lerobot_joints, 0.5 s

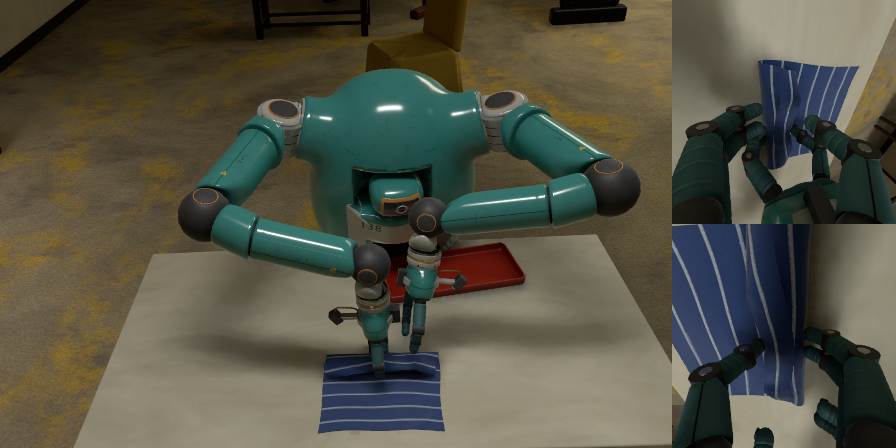R joints 101 43 -86 106 86 -74 -97, 429 -33 826, -1 5 -100, -100 -3 1, 42, tips 0 -30 146, 12 29 147, -12 29 147. L joints 105 49 -85 126 -112 74 104, 418 32 875, 29 -13 -95, 96 3 29, 46, tips 0 32 145, 12 -31 147, -12 -31 147. Torso joints 435. Base. Camera 1278 -16 1721, -82 -8 -56, -5 100 -6
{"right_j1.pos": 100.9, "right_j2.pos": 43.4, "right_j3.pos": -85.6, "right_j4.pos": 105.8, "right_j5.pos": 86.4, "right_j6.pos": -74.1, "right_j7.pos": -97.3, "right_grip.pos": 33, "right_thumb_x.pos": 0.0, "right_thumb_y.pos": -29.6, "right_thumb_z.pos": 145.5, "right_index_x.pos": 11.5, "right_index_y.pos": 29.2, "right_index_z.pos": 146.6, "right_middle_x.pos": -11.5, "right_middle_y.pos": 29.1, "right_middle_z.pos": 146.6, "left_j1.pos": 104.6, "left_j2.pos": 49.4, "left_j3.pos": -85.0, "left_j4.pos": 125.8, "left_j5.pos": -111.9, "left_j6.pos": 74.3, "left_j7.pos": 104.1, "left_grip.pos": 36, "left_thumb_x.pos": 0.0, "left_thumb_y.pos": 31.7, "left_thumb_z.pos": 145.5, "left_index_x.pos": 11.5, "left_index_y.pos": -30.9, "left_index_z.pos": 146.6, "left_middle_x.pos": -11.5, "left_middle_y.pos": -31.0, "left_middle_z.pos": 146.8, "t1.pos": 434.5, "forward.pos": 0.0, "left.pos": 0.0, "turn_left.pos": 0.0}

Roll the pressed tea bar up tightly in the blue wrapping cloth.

{"right_j1.pos": 100.3, "right_j2.pos": 42.7, "right_j3.pos": -85.0, "right_j4.pos": 102.8, "right_j5.pos": 89.3, "right_j6.pos": -74.7, "right_j7.pos": -100.3, "right_grip.pos": 18, "right_thumb_x.pos": 0.0, "right_thumb_y.pos": -11.8, "right_thumb_z.pos": 140.5, "right_index_x.pos": 11.5, "right_index_y.pos": 14.5, "right_index_z.pos": 143.3, "right_middle_x.pos": -11.5, "right_middle_y.pos": 14.4, "right_middle_z.pos": 143.5, "left_j1.pos": 104.6, "left_j2.pos": 46.4, "left_j3.pos": -89.6, "left_j4.pos": 133.8, "left_j5.pos": -130.3, "left_j6.pos": 81.3, "left_j7.pos": 116.2, "left_grip.pos": 36, "left_thumb_x.pos": 0.0, "left_thumb_y.pos": 31.7, "left_thumb_z.pos": 145.4, "left_index_x.pos": 11.5, "left_index_y.pos": -30.5, "left_index_z.pos": 146.5, "left_middle_x.pos": -11.5, "left_middle_y.pos": -31.4, "left_middle_z.pos": 146.7, "t1.pos": 434.6, "forward.pos": -0.1, "left.pos": -0.1, "turn_left.pos": 0.0}
